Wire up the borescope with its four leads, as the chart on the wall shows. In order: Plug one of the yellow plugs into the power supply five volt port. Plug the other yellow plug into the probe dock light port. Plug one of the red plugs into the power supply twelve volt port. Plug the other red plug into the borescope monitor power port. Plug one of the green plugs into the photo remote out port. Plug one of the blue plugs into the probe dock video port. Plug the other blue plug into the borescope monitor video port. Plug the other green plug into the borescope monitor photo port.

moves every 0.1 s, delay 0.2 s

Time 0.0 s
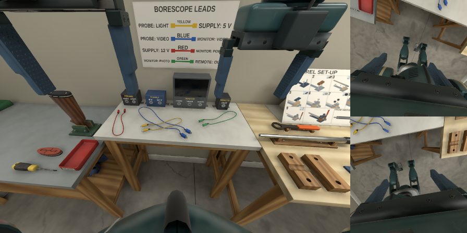C539 R536527298500600501600500499110e602486264 L470517283500600500600500500110e401482262 E501539

hold
B504500497
B514498488
B528496476
B542494464
B553493456
B559492450
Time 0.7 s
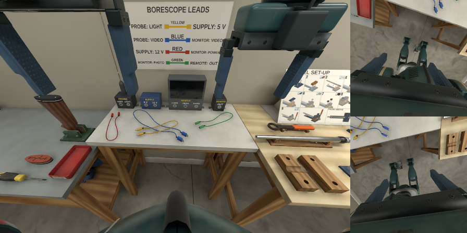C539 R536527298500600501600500499110e602486264 L470517283500600500600500500110e401482262 E501539

B561491448
B560491449
B555491453
B547493460
B535495469
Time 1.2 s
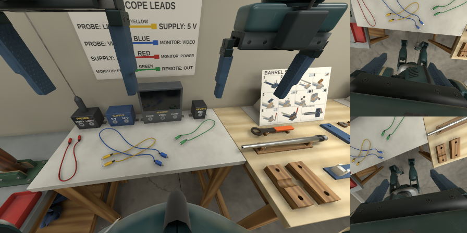C539 R536527298500600500600500499110e602486264 L470517283500600499600500500110e401482261 E501539

B522497480
hold
hold
hold
hold
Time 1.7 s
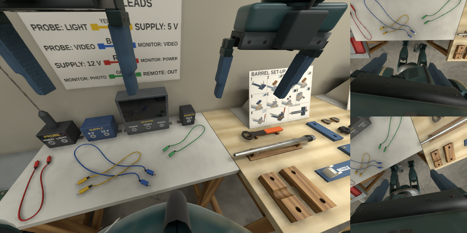C539 R536527298500600500600500499110e602486264 L470517283500600499600500500110e401482262 E501539

hold
hold
hold
E503501
E521506
E550513
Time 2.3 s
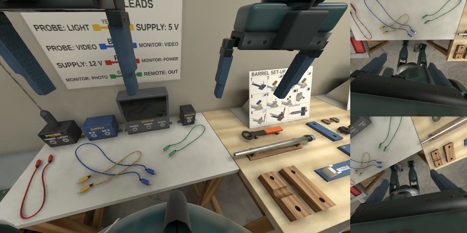C539 R536527298500600501600500499110e602486264 L470517283500600500600500500110e401482262 E501539

E579520
E591523
E581521
E552514
hold
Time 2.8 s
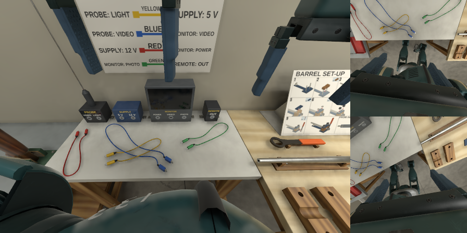C543 R554525287500600501596500473110e609484237 L487516290500600500596500473110e415480287 E516543

hold
hold
hold
hold
hold
L494510504501497500488
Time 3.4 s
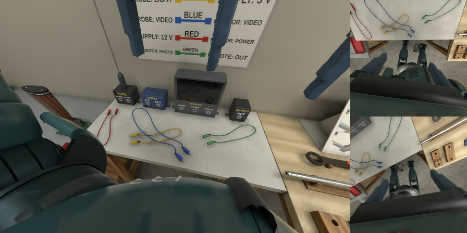C546 R564524277500600500590500456110e609483217 L499515292500600500590500456110e427479302 E526546

L488522509501493499477
L482529512502484499500
L481532514504476499474e475512497
L481532513506473499500e477514499
L481532512506472499480e481517504
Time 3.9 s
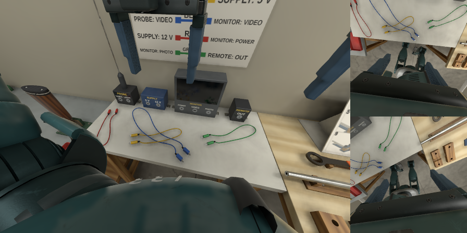C546 R564524277500600500590500456110e609483217 L493524296501600502596500472088e421483304 E526546

L481532513505472500500
L482532514505472501485
L482531513506472501500e490515506
L482531512506473501485e491516507
L482532512505472502500e493513505
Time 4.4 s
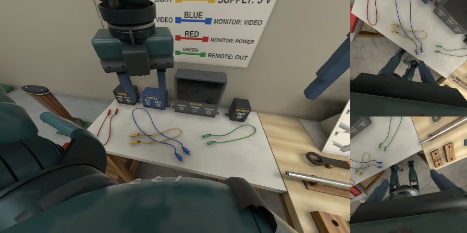C546 R564524277500600501590500456110e609483217 L482543304496599513596500528051e410492305 E526546

L482531513505472503485e496509503
L482531513504472503500e498508504
L482532512504472503500e499508505
L482532512504472504500e501513510
L482532512504473505500e501518513
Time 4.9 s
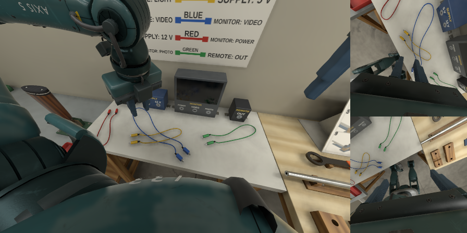C546 R564524277500600501590500456110e609483217 L474559310485597516573500569028e408497307 E526546

L482532512503472505500
L483532512502472505500e501520513
L483532512502472505500e500522512
L484533512502473505500e498524511
L484533511501472505500e498525509
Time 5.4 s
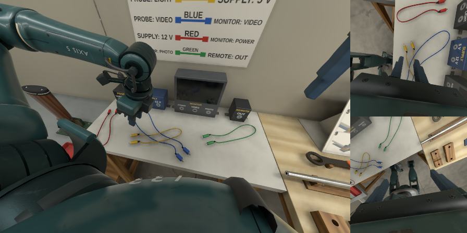C546 R564524277500600501590500456110e609483217 L464576316469594509529501596028e409506314 E526546

L484533511500473505500e497526508
L484535511500477504500e495527505
L485535510500483503500e495526503
L490529507500491502500e495522502
L495520504
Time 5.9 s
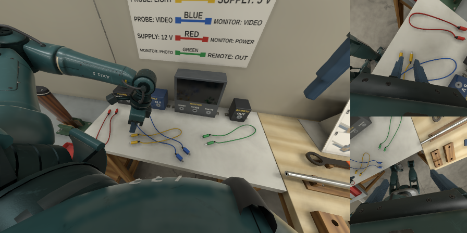C546 R564524277500600501590500456110e609483217 L455594322459591492483501598028e407519318 E526546

L498510502501500500500
hold
hold
hold
hold
L501501501500499500500
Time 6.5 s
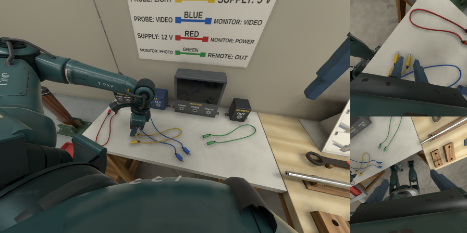C546 R564524277500600500590500456110e609483217 L453602324459591491478500597028e406526319 E526546

L501503502499498500500
L502504503499498500500
L501505502
L501505501
L500506500
L500506500
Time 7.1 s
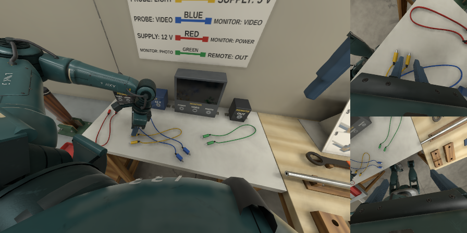C546 R564524277500600500590500456110e609483217 L454603325459591489475501597028e407526320 E526546

L500506500e497507500
L500506500e498510500
L500506500
L500505500
L500505500
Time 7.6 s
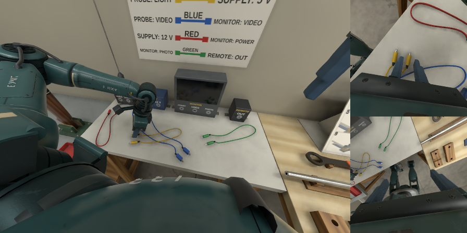C546 R564524277500600500590500456110e609483217 L454607325459590489475501597028e408529320 E526546

L500506500
L500506500
L500506500
L500506500
L500500500
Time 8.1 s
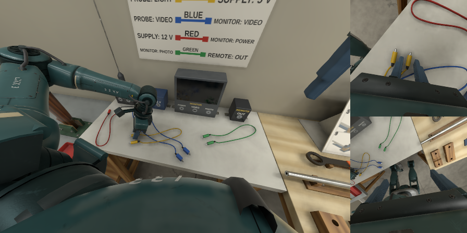C546 R564524277500600500590500456110e609483217 L454609325459590489475500597028e408530321 E526546

hold
hold
L500500499
hold
hold
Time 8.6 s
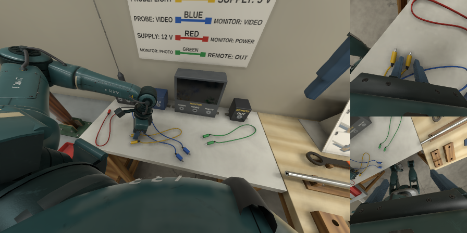C546 R564524277500600500590500456110e609483217 L454609325459590489475500597028e408530321 E526546

L500500500500500500472
hold
hold
hold
hold
hold
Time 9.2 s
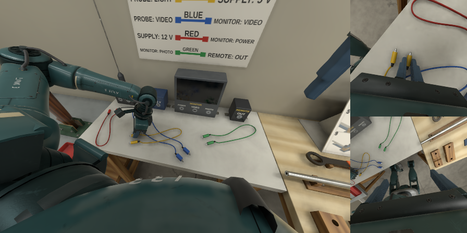C546 R564524277500600500590500456110e609483217 L454610325459590489475500597011e408530321 E526546

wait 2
L500494499
L500489499
L500485500
L499485501
L500490500
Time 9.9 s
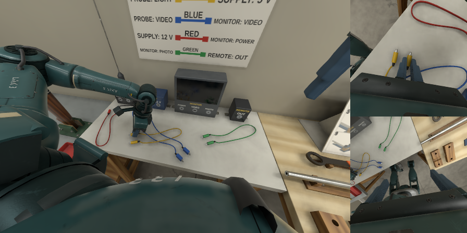C546 R564524277500600500590500456110e609483217 L454606324459591489475500597011e407530320 E526546

hold
L500500500500500500500
hold
L500498501
L500487503500503500500
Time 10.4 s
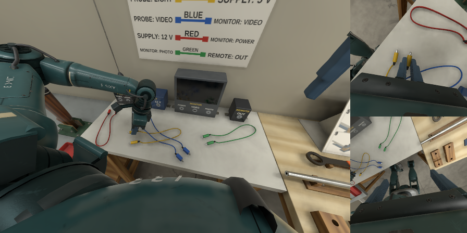C546 R564524277500600500590500456110e609483217 L454603324459591489475500597011e406529319 E526546

L501476505500507500500
L501473506500515500500
L500474507500523500500
L500476508500528500500
L501477509501529500500e495491494
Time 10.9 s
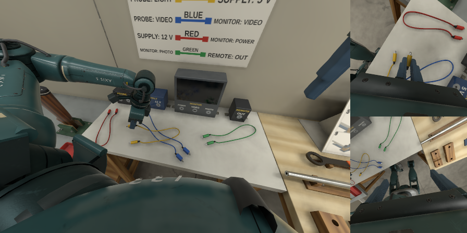C546 R564524277500600500590500456110e609483217 L454594327458591496491500600011e405526318 E526546

L501478511501529501500e494491494
L501479513500529501500
L502483516500528500500
L502488520500528500500
L502496522500529500500
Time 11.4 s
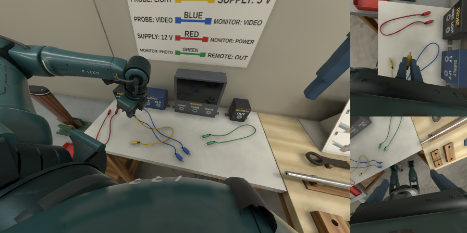C546 R564524277500600501590500456110e609483217 L454581333463591520547500588011e401523314 E526546

L502504523500529500500
L502511522501529500500
L503515519501529500500
L503517516501529500500
L503519514500529500500
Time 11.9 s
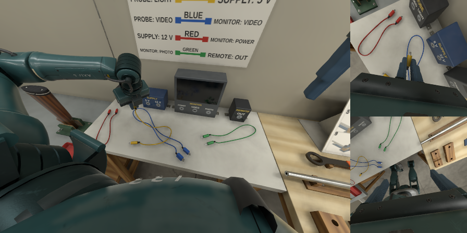C546 R564524277500600500590500456110e609483217 L455583344476591535583500556011e396527310 E526546

L503520514500529500500
L503520514500528500500
L503519513501528500500
L504518514501526500500
L505518518500521500500
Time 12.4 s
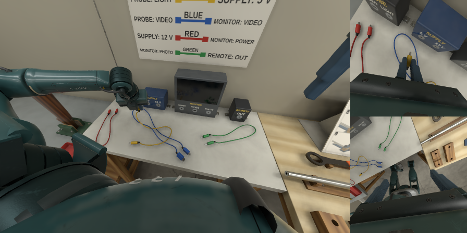C546 R564524277500600501590500456110e609483217 L457593352497591542600500507011e390533303 E526546

L505517522500514500500
L504513520500508500500
L503508514
L502503508
hold
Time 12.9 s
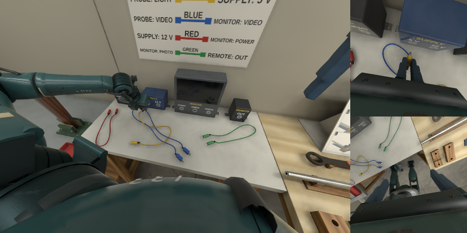C546 R564524277500600500590500456110e609483217 L459602361509591541598500479011e390534304 E526546

L500500500
hold
L500500500
L500501502
L501501504
L501500505
